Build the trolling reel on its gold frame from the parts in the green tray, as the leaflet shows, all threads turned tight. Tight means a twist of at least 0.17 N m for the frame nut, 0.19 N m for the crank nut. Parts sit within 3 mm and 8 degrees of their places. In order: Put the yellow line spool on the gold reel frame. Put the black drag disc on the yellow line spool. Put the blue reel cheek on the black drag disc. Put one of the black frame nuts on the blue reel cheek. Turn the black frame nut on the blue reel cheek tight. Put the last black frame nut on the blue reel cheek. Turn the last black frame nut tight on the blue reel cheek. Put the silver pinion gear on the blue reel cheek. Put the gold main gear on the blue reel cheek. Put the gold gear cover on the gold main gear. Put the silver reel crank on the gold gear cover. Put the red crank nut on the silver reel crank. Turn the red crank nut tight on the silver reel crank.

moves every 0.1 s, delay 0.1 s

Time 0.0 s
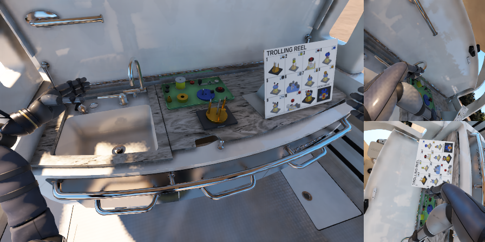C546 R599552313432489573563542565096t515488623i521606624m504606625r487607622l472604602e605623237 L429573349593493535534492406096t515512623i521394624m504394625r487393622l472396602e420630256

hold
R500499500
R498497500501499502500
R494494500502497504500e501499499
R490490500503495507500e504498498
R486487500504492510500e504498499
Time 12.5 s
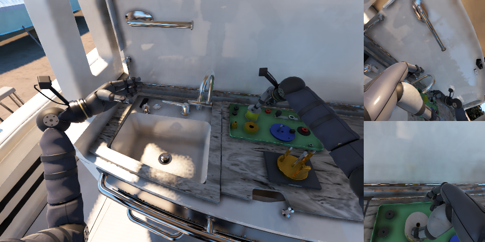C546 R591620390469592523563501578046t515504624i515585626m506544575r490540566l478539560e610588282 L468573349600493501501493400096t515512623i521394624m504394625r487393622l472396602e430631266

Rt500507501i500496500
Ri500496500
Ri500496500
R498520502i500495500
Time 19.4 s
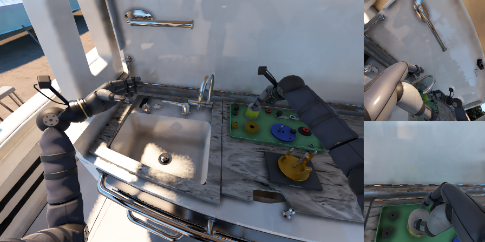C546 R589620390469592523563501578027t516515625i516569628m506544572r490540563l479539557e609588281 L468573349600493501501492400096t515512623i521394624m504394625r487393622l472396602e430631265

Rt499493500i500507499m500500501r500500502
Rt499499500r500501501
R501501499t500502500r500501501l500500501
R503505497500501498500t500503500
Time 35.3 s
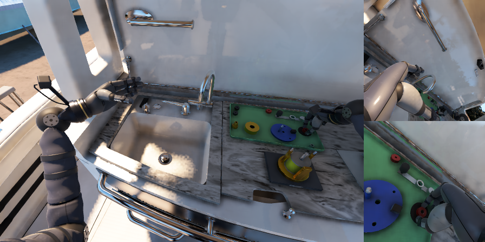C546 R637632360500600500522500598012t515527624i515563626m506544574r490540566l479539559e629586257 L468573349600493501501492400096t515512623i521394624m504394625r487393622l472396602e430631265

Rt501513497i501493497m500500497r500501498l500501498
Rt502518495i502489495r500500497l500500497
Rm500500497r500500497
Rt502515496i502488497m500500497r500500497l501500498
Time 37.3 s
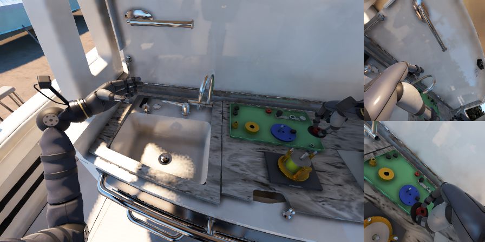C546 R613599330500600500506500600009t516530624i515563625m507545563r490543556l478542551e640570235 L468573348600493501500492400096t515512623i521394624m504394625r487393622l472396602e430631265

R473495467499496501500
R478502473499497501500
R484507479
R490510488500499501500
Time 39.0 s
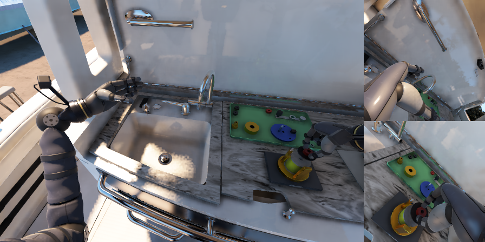C546 R600605315499600500500500600009t515530624i515563625m507545563r490543556l478542551e642560222 L468573349600493501501492400096t515512623i521394624m504394625r487393622l472396602e430631265

R500501500
hold
hold
R500505500
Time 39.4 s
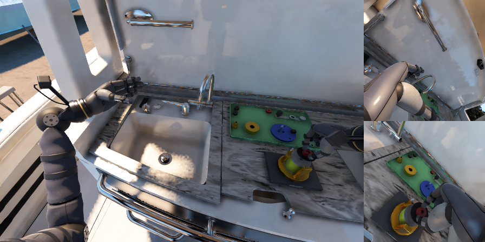C546 R600606315500600500501500600009t515530624i515563625m507545563r490543556l478542551e642561222 L468573348600493501501492400096t515512623i521394624m504394625r487393622l472396602e430631265

R500510500
R501513500
R500514500
R500511500
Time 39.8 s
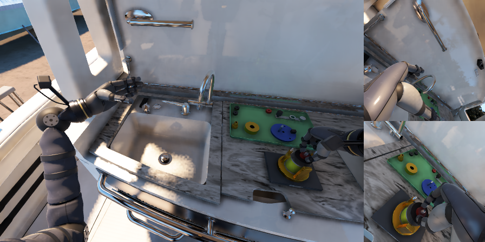C546 R600611315500600500501500600009t515530624i515563625m507545563r490543556l478542551e642561222 L468573348600493501501492400096t515512623i521394624m504394625r487393622l472396602e430631265

R500507501
hold
hold
hold
Rt501511497i502491497
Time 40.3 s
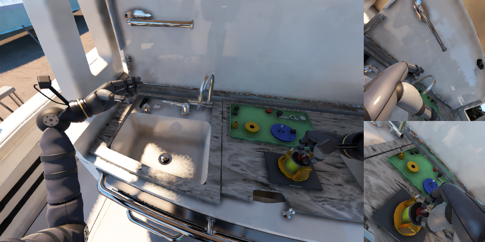C546 R600613315500600500501500600009t515530624i515563625m507545563r490543556l478542551e642562222 L468573349600493501501492400096t515512623i521394624m504394625r487393622l472396602e430631265

Rt500504499i500497499
Rt500499500i500501500
R500501500t500498500i500502500
Rt500497500i500503500
Rt500497500i500504500
Rt500497500
Rt500497500i500504501
R500500500
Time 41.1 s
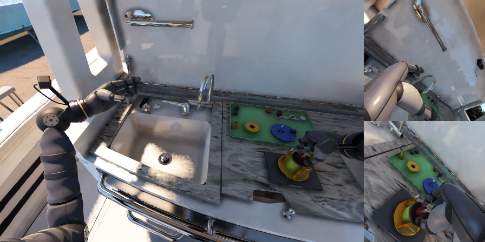C546 R600613315500600500501500600016t515525624i515566625m507545563r490543556l478542551e642562222 L468573349600493501501492400096t515512623i521394624m504394625r487393622l472396602e430631265

R500494500t500498500i499503501
R500486500t500501500i499503500
R501475502500501501500t500501500i500501500m500499504r500498504l500499503
R504469505501503502500t500500501i500498500m500499512r500497511l501497509
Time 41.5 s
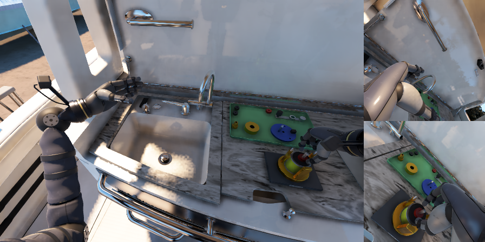C546 R600607315500600500502500600018t515524624i515570625m507544564r490543556l478542551e642561222 L468573348600493501501492400096t515512623i521394624m504394625r487393622l472396602e430631265

R510479512501512505500t500504499i501494499m500499510r500498509
R515494519501521508500t500501500i500499500m500500507r500499506
R516504520502526510500t500501500e499509511
R514508517503527511500e499508507
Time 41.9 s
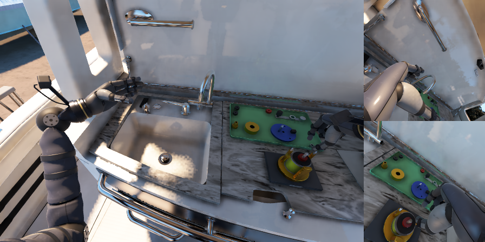C546 R605602322489599503529500596015t515526624i515568625m507543574r490540566l479539559e642564226 L468573348600493501501492400096t515512623i521394624m504394625r487393622l472396602e430631265

R512508515505527510500e498509508
R511508514506527509500e498510508
R512508513507527509500e497513507
R511511513507527509500e497515507
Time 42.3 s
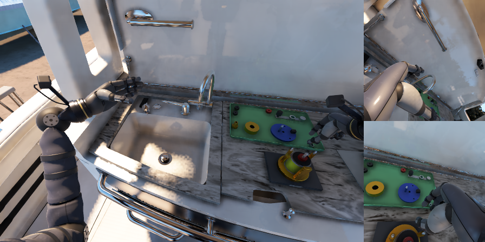C546 R610605329479596517561500579015t515526624i515568626m507543574r490540566l479539560e642567228 L468573349600493501501492400096t515512623i521394624m504394625r487393622l472396602e430631265

R510511513508528507500e496516511
R509510514509528506500
R508511513510527505500
R508512513510527504500
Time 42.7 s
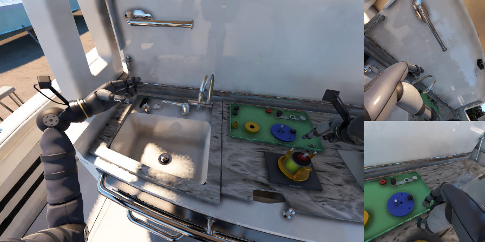C546 R615610336481589541591500542015t515526624i515568626m507543574r490540566l479539560e639577234 L468573348600493501501492400096t515512623i521394624m504394625r487393622l472396602e430631265

R507513513511528504500
R506513514511528502500
R505516515511526501500
R504518516510523500500
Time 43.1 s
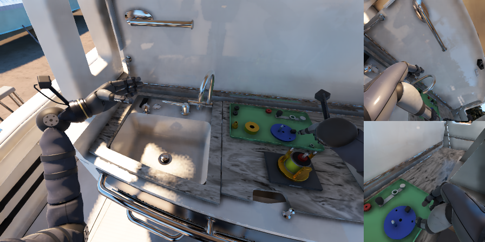C546 R618615342496582558600500507015t515526624i515568626m507543574r490540566l479539560e634587241 L468573348600493501501492400096t515512623i521394624m504394625r487393622l472396602e430631265

R503516513506515499500
R502511509502506499500
R501506504501502500500
hold
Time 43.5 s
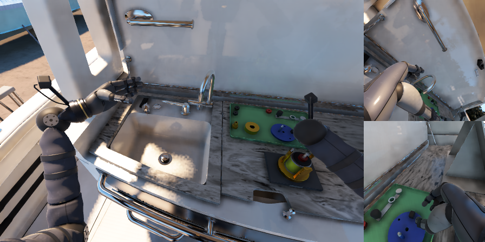C546 R620621348508577564599500488015t515526624i515568626m507543574r490540566l479539560e627597249 L468573348600493501501492400096t515512623i521394624m504394625r487393622l472396602e430631265

hold
hold
R501503504
R501508507
R501512511e496502507
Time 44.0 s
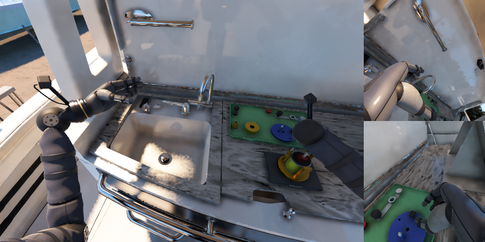C546 R620623349508577564599500488015t515526624i515568626m507543574r490540566l479539560e626597250 L468573348600493501501492400096t515512623i521394624m504394625r487393622l472396602e430631265

R502514513
R502513512
R502512510
R501509508
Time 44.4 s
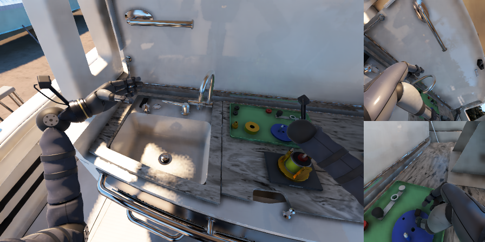C546 R621628353508577564599500488015t515526624i515568626m507543574r490540566l479539560e624598252 L468573348600493501501492400096t515512623i521394624m504394625r487393622l472396602e430631265

R500506506
R500503503
hold
hold
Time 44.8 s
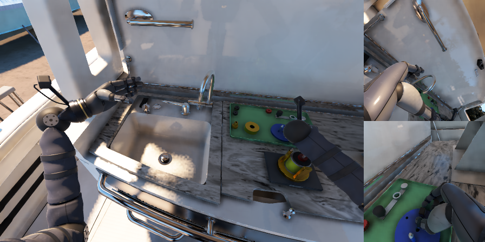C546 R621631356508577564599500488015t515526624i515568626m507543574r490540566l479539560e622600254 L468573348600493501501492400096t515512623i521394624m504394625r487393622l472396602e430631265

Rt499505500i500494500
hold
Rt499505500i500494500
Rt500505500i501494500
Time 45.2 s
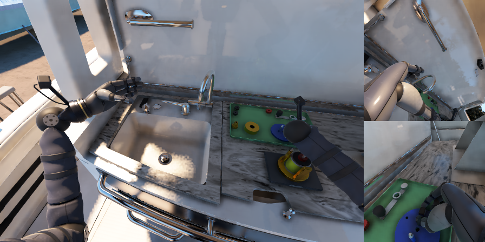C546 R621631356508577564599500488008t516530625i515563626m507543574r490540566l479539560e622600254 L468573348600493501501492400096t515512623i521394624m504394625r487393622l472396602e430631265

Rt499505500i500498500
Rt499505500
Rt500512496i502486495m500500499r500500499l500500499
Rt502524490i505473489m500500497r500500497l500500497
Rt503533483i507464481l501500497
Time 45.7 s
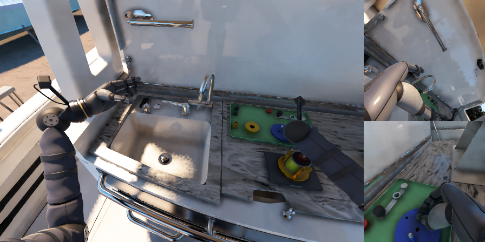C546 R622631356508577564599500488004t516533625i515561626m507543574r490540565l479539559e622600254 L468573348600493501501492400096t515512623i521394624m504394625r487393622l472396602e430631265

Rt502526488i505472487m500500497r500500497
Rt501518493i503480492m500500497r500500497l501501497
Rt500515495i502483494m500500497
Rt501515495m500500497r500500497l500500498
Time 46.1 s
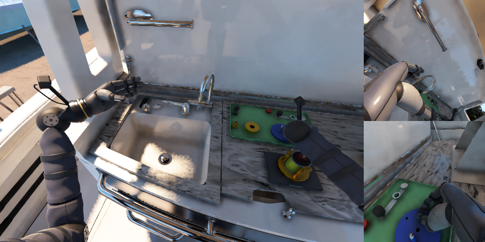C546 R622631356508577564599500488004t516533624i515560625m507544570r490540561l479539555e622600254 L468573348600493501501492400096t515512623i521394624m504394625r487393622l472396602e430631265

Rm500500497r500501497l500500498
hold
R500497500m500500497r500501498l500501498
R500490500
R500480500500498500500i503484494m500500497r500501498
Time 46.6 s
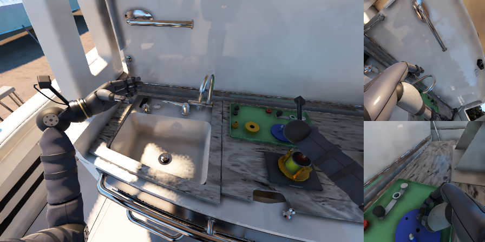C546 R621629356508577564599500488005t515532624i516560625m507544565r490541558l479540552e622599254 L468573348600493501501492400096t515512623i521394624m504394625r487393622l472396602e430631265

R500470498500493500500
R500465495500486500500t505520493i503481493m500501498r499501499l500501499e520479486
R498465492500478501500t506524491i504478491r499501499e526472475
R496469488500473502500t507527489i505475489e527469467
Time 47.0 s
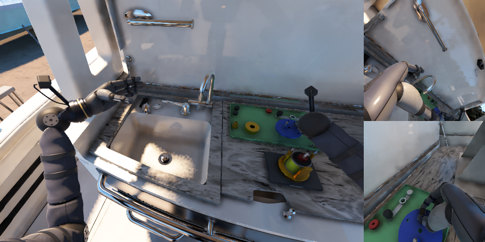C546 R621615354494577564600501508005t514532624i517559625m507545563r490542556l478541551e630591248 L468573348600493501500492400096t515512623i521394624m504394625r487393622l472396602e430631265

R495473486500471502500t506530487i504472486r500501499e525466464
R494476484500471502500t508533485i503469484
R492477482500471502500t509535484i506469484
R490480481499471502500
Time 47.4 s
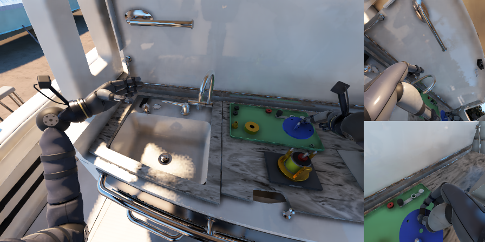C546 R617606348469577556589502545004t513533624i517559625m507545563r490543556l478541551e637580237 L468573348600493501500492400096t515512623i521394624m504394625r487393622l472396602e430631265

R489483480499471502500
R489485479499471501500
R489485478499471501500
R489486478499472502500
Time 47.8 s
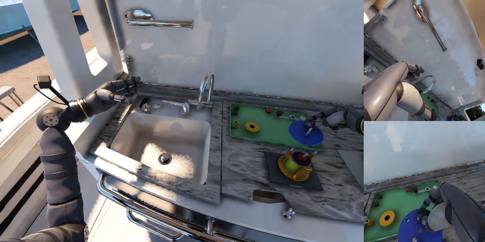C546 R610598337446577533557505582005t514532624i516559625m507545563r490543556l478541551e642562222 L468573348600493501500492400096t515512623i521394624m504394625r487393622l472396602e430631265

R488488478499472502500
R487492478500475501500
R487497478500481501500t509535483
R489503482499488501500
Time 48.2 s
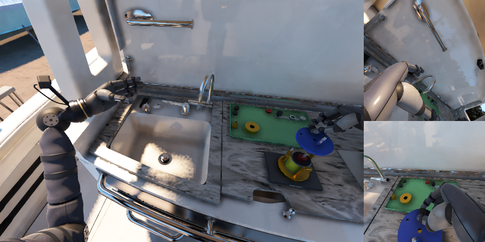C546 R604594327437577512525506597005t514532624i516559625m507545563r490543556l478541551e642555218 L468573348600493501500492400096t515512623i521394624m504394625r487393622l472396602e430631265

R494508490499494501500
R498508497
hold
hold
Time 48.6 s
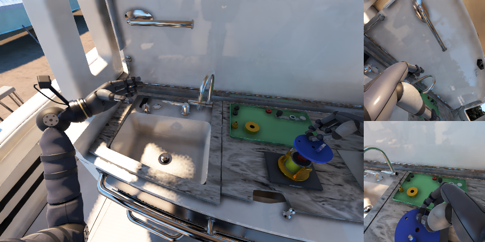C546 R603597324436576508519506598004t516533624i516559625m507545563r490543556l478541551e642554217 L468573348600493501501492400096t515512623i521394624m504394625r487393622l472396602e430631265

hold
R500499499
R500501499500500499500
R500506499501500499500
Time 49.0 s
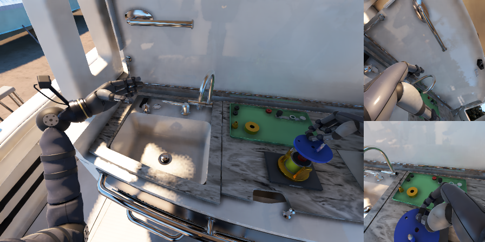C546 R603598324436576508519506598004t517533624i516559625m507545563r490543556l478541551e642554217 L468573348600493501501492400096t515512623i521394624m504394625r487393622l472396602e430631265

R499509500501499498500
R499510499502499498500
R499509499
R499507499500500499500
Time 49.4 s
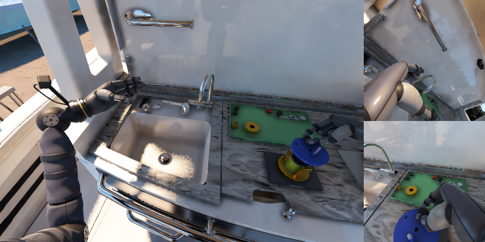C546 R603602324438578509519503598004t517533624i516559625m507545563r490543556l478541551e642554217 L468573348600493501501492400096t515512623i521394624m504394625r487393622l472396602e430631265

R499507500
R500509500500500500500
R500511499
R499511499t502532485i507467483
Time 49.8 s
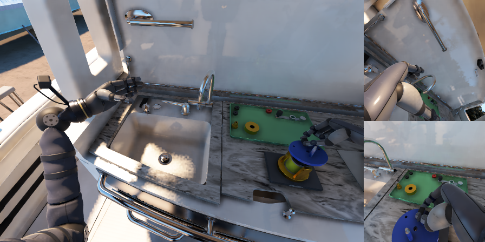C546 R603605324438578510519503598003t521535623i515561626m507545563r490543556l478541551e642555217 L468573348600493501501492400096t515512623i521394624m504394625r487393622l472396602e430631265

R499509499
Rt498528487i507465482
hold
Rt496527488
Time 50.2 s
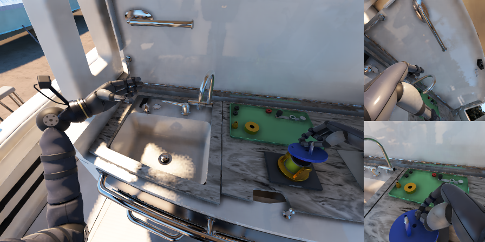C546 R603607324438578509519503598001t523537623i515562626m507545563r490543556l478541551e642556218 L468573348600493501501492400096t515512623i521394624m504394625r487393622l472396602e430631265

hold
R498501499
R498496499t494527488i507464481
R499491499
R499486499
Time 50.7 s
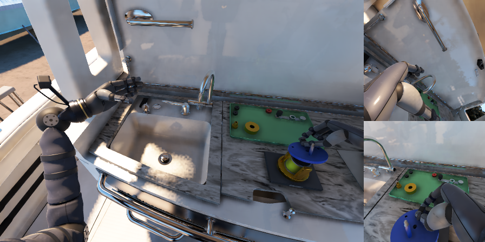C546 R603605324438578509519504598003t520535623i515561626m507545563r490543556l478541551e642555217 L468573348600493501501492400096t515512623i521394624m504394625r487393622l472396602e430631265

R499485499t497529486i507464480
R500487500
R501491500t504533485i506466482
hold
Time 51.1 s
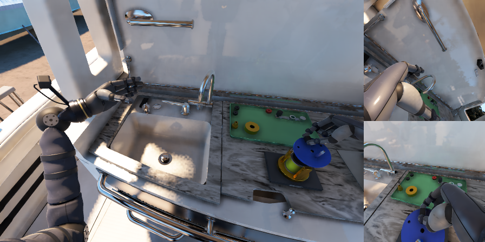C546 R602600324438578509519503598004t510533624i517558625m507545563r490543556l478541551e642554217 L468573348600493501501492400096t515512623i521394624m504394625r487393622l472396602e430631265

Rt511534485i506468483
hold
hold
hold
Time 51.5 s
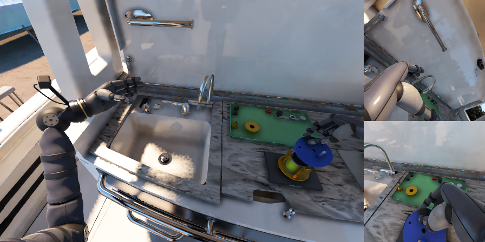C546 R602600324438578509519503598004t510533624i516558625m507545563r490543556l478541551e642554217 L468573348600493501501492400096t515512623i521394624m504394625r487393622l472396602e430631265

R500500501494508503500t511534484i506469483
R500500501489515506500
R501499501487517508500
R501499501488516508500t512535484i506469484
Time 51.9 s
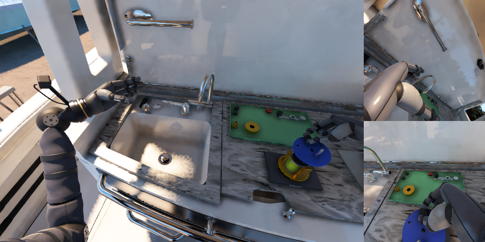C546 R602600324434575510532515593004t511532624i517558625m507545563r490543556l478541551e642554217 L468573348600493501501492400096t515512623i521394624m504394625r487393622l472396602e430631265

R500500501493510504500
hold
hold
R500499499500500500500
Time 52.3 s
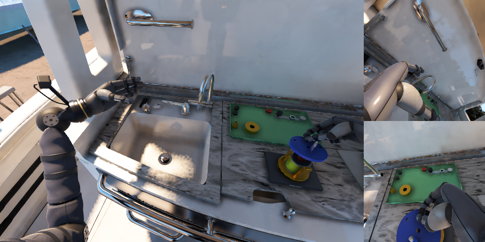C546 R602600325432572512542525587005t516532624i516558625m507545563r490543556l478541551e642556218 L468573348600493501501492400096t515512623i521394624m504394625r487393622l472396602e430631265

hold
R500500500500499500500
R500502500505492498500
R500503500510485496500
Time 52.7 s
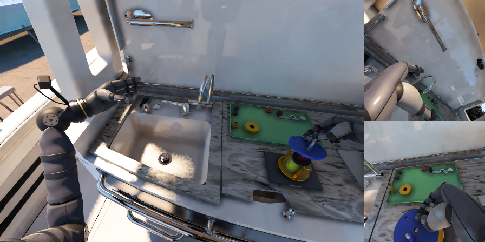C546 R602600325432573511538522590005t518532625i516558625m507545563r490543556l478541551e642556218 L468573348600493501501492400096t515512623i521394624m504394625r487393622l472396602e430631265

R500503499512483495500
R500504499511484496500t503535483
R500505499507490498500
R500506500
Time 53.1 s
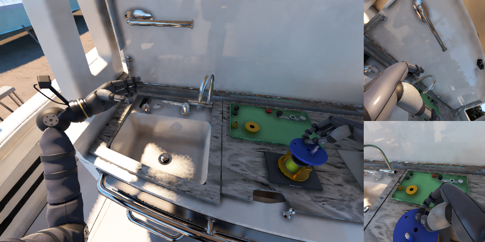C546 R603602324434575508519506598005t518532624i516559625m507545563r490543556l478541551e642556218 L468573348600493501501492400096t515512623i521394624m504394625r487393622l472396602e430631265

R500508499
R499510499
R499510500
R500508500
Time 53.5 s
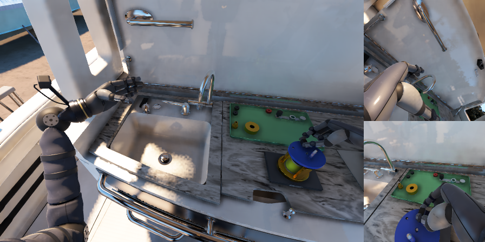C546 R602607324434575508518505598004t517533624i516559625m507545563r490543556l478541551e642557218 L468573348600493501501492400096t515512623i521394624m504394625r487393622l472396602e430631265

R500504500
hold
hold
Rt503526490i505475489
R500500500t501509497i501491497
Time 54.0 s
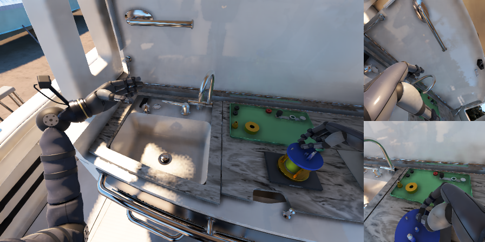C546 R603608324434575508518505598004t517533624i516559625m507545563r490543556l478541551e642558218 L468573348600493501501492400096t515512623i521394624m504394625r487393622l472396602e430631265

Rt500499500i500501500
Rt500498500i500502500
Rt500498500i499503500
Rt500497500i499504500
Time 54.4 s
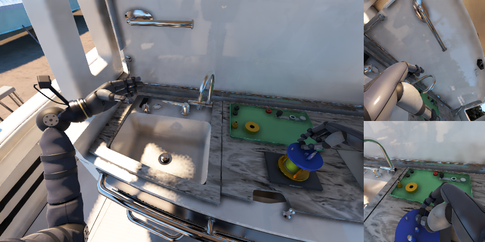C546 R603608324434575508518505598008t517530625i516561626m507545563r490543556l478541551e642558219 L468573348600493501501492400096t515512623i521394624m504394625r487393622l472396602e430631265

Rt500497500i500505500m500499505r500498504l500500503
Rt499498500i500503500m500499504r500499503l500499503
Rt499500500m499499508r500498507l501498506
Rr500499504l500499504
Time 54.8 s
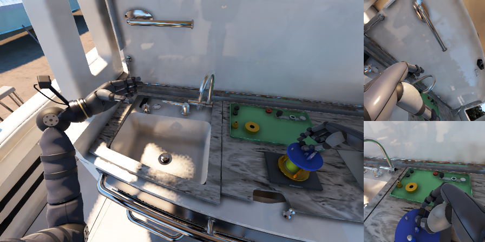C546 R603608324434575508518505598013t516527625i515566626m507544566r490541558l478541553e642558219 L468573348600493501501492400096t515512623i521394624m504394625r487393622l472396602e430631265

R500499500m499501504
R500493500m500500502r500500502l500500502
R500485500m500500502r500500502
R500474499m500500502r500500502
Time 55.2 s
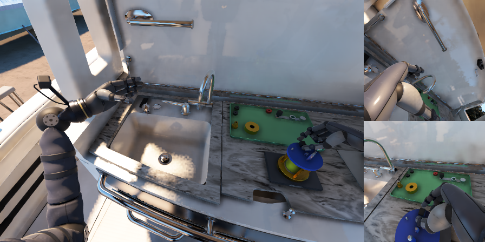C546 R603606324434575508518505598012t516528625i515566626m506543572r490540563l478540558e642557218 L468573348600493501501492400096t515512623i521394624m504394625r487393622l472396602e430631265

R498468502500499499500t500497500i500503500m500500502r500500502l501500501
R491474518500498497500
R484485536500496495500e496548544
R480500549499494490500
